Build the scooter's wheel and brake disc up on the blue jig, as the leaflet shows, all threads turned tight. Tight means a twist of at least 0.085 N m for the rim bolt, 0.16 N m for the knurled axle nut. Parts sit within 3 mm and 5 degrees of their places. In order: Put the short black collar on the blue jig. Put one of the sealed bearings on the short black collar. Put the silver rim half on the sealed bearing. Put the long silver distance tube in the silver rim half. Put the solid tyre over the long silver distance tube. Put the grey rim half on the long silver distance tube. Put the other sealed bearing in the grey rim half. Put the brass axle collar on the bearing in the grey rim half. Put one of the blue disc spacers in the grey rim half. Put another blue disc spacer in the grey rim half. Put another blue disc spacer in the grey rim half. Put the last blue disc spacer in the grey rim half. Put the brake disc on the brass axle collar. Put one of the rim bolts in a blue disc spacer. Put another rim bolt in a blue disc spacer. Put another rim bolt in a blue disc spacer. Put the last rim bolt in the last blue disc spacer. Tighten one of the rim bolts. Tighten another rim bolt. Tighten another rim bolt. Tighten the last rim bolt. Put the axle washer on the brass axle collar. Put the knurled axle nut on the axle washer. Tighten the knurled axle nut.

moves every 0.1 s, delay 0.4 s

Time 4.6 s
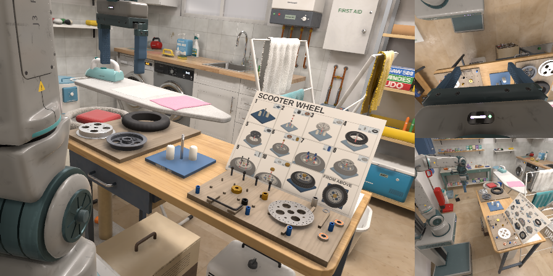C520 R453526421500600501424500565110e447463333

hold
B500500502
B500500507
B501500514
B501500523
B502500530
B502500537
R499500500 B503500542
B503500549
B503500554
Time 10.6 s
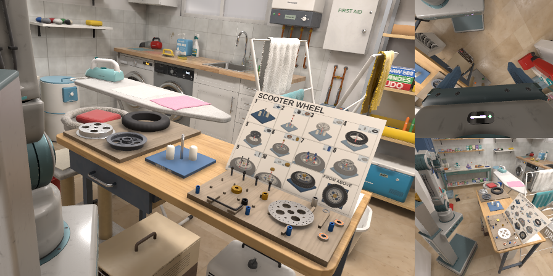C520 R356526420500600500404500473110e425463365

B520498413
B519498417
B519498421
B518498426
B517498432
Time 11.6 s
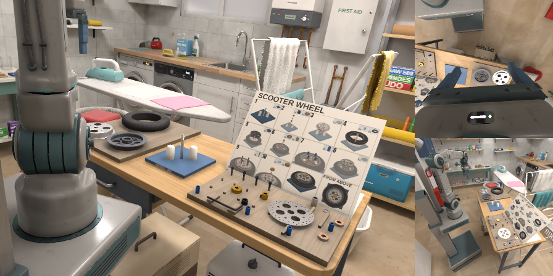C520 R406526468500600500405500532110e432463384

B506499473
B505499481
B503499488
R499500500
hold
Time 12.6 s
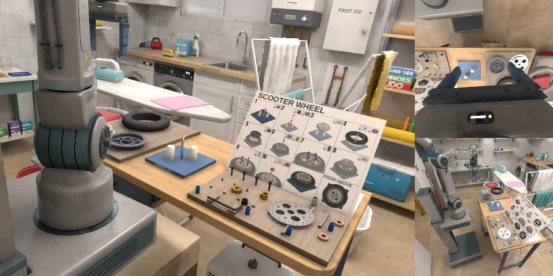C520 R429526477500600500414500551110e438463390

R526508499500494500460
R535519498500493500460
R545529497500492500460
R551535495500491500460
R554537493500491500487
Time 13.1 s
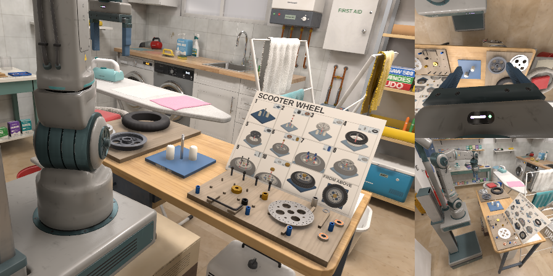C520 R432526477500600501412500547087e438463389

R554537491500491500500
R554537489500491500500
R554537487500491499500
R554536485500491499500
R554536483500492499500
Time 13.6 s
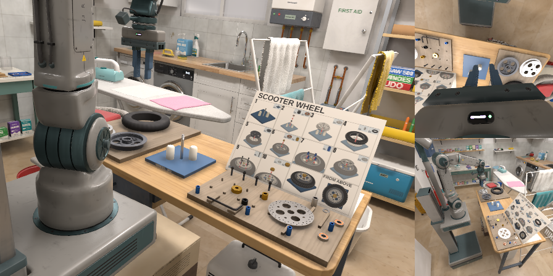C520 R457543475499600500406499533025e439463391

R553536482500492500500
R552536480500491500500
R552535478501491499500
R551535476501491499500
R550535474500491499500
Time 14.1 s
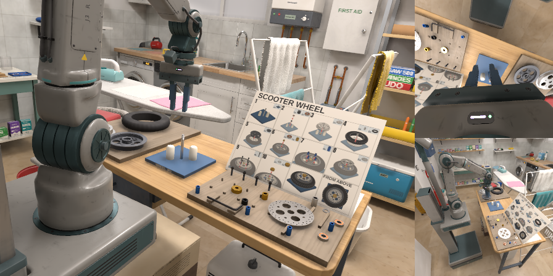C520 R485562467500600500402500518025e443463399

R549536473500491499500
R548536472500491499500
R547535470500491500500
R542532471500491500500
R536528473500492499500
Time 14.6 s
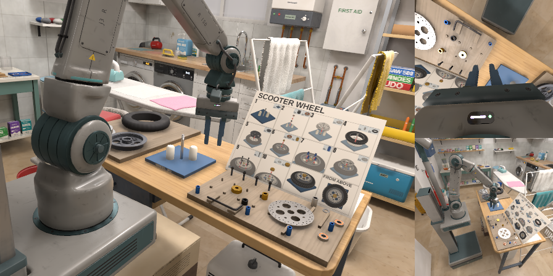C520 R511580455500600500400500502025e453466414

R526520479500493499500
R517514486500495500500e517509504
R509507493
R503502498500499499500
hold
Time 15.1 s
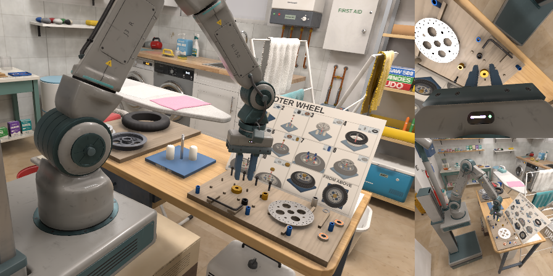C520 R532597440500600500401500487025e472474423

hold
R499501502500495500504
R498503504500491500500
R497503505500488500500
R497505504500488500500
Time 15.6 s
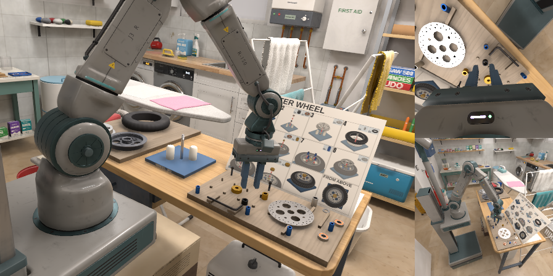C520 R535599437500600500401500483025e477477424

R498513503
R499522501
R500525500
R500522499
R500513500
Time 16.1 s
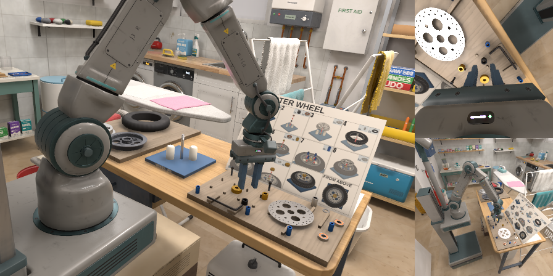C520 R534601439500600500406500467029e477477424

R500506500
R500501500500499500500
hold
hold
R500500500500500500471
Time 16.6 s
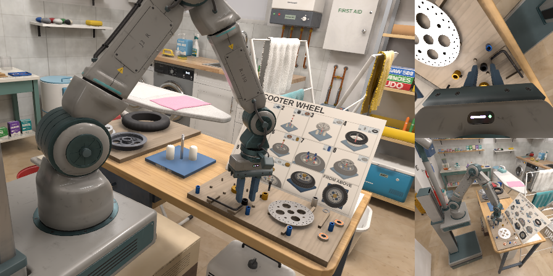C520 R534611440500600500406500467029e484482427

hold
hold
hold
hold
hold
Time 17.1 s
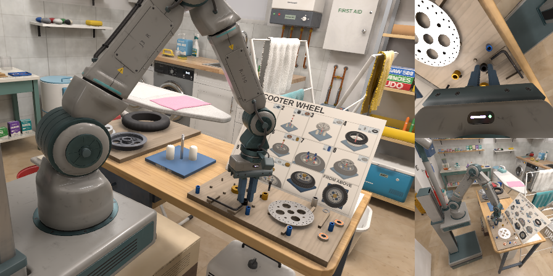C520 R534611439500600500406500466017e484482427

R499491501500498500500
R498480503500496500500
R491470511500493500500
R484466521500491500500
R475468533500489500500
R469472540500489500500
R465478545500489501500
R464482547500490501500
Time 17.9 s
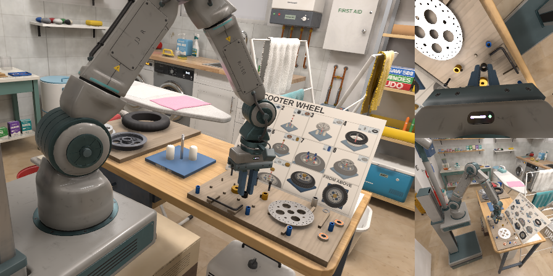C520 R533604441500600500408500461017e479478425

R463486548500490500500e479497510
R463488548500489500500
R463490549500489500500
R463492549500490500500
R463494549501490500500
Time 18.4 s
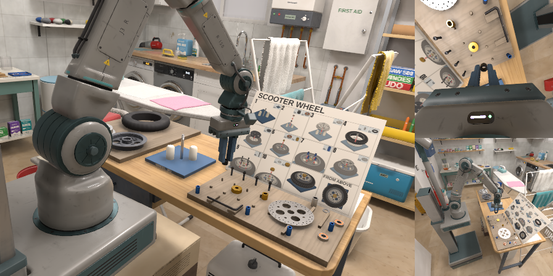C520 R517591462500600500417500444017e465472425

R463494548501489501500
R466495543500489501500
R471496537500490500500
R479498527500492500500
R486499518501494500500
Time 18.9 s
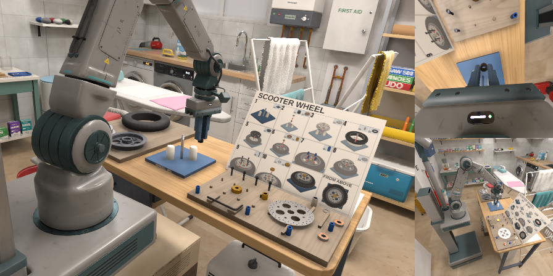C520 R498586487501600500429500430017e457473431

R493500509
hold
hold
hold
hold
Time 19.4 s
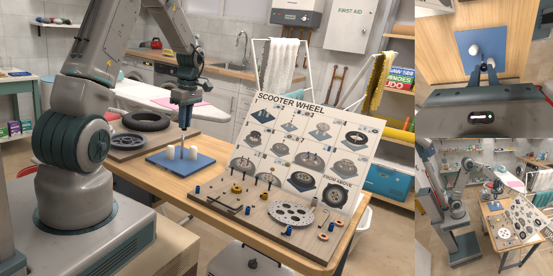C520 R485584504500600500441500419017e454476438

hold
R502508501
R503515501
R502515502
R500508501500499500500
R500503499
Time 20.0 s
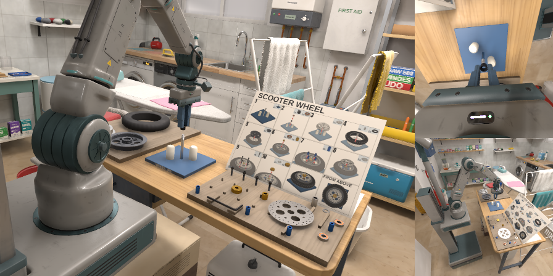C520 R484584505500600500442500419017e454476439

hold
R501503499
hold
R501505499
R500506499
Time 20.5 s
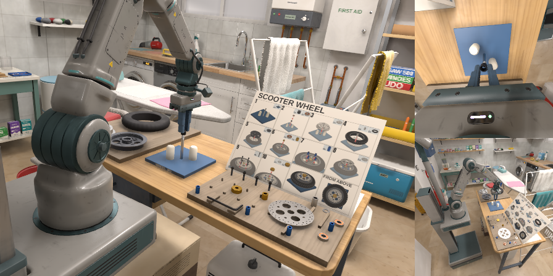C520 R485589505500600501442501418017e455478441

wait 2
R501503500499494500500
R501501500499489500500
R500501500500487500500
R499501500500489500500
R499501499500492500500
R499501499500495500500e497500500
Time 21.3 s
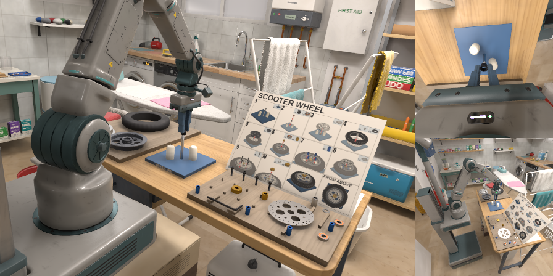C520 R485589505500600500444500417017e455478441

R500501498
R500500498500502500500
R502500499500506500500
R502500500500510500500
R502500501500512500500
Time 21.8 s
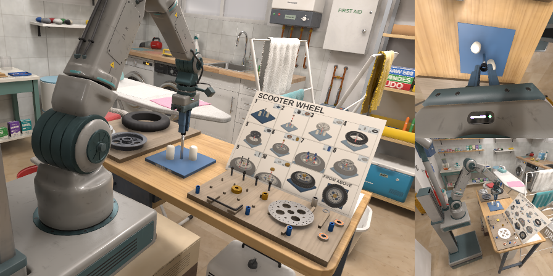C520 R485589505500600500459500409017e456478441

R502500502500514500500
R501500502500514500500
R500500503500514499500
R499500502500513499500
R498500501501512499500
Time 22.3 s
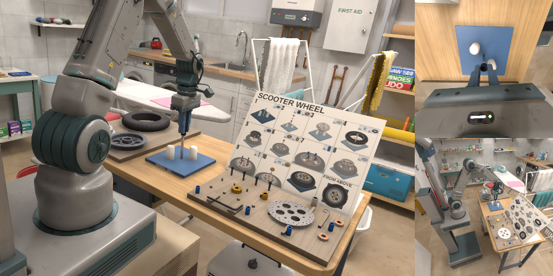C520 R485589505500600500448500414017e455478441

R498500500501508500500
R499500498500505500500
R501500498500501500500
R502500498500497500500
R503500499500493500500
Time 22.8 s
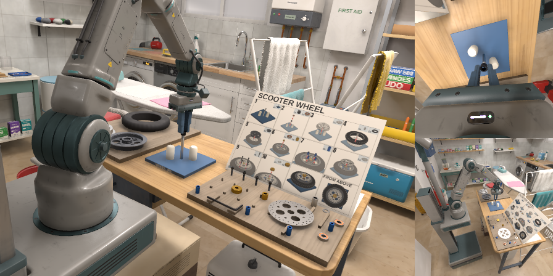C520 R485589505500600500430500429017e453478442

R503500501500491500500
R503500502500489500500
R502500503500487500500
R500501502500491500500
R500502500
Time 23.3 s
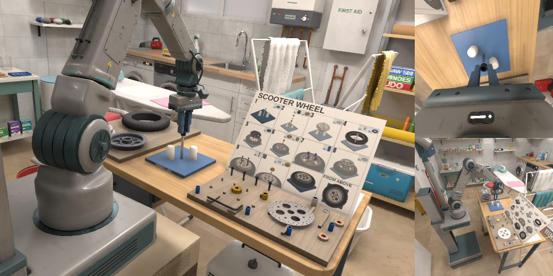C520 R485589505500600500430500428017e454478442

R500502500
R500502500
hold
hold
hold
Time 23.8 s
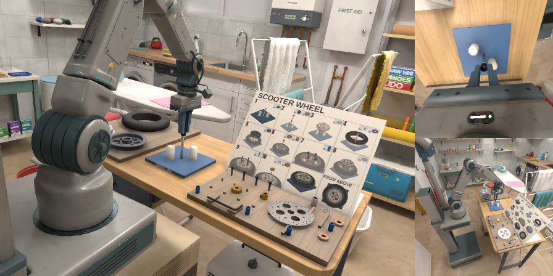C520 R485590505499600500442499419017e455478442

R500508500
R500517500
R501525500
R501529500
R501531500
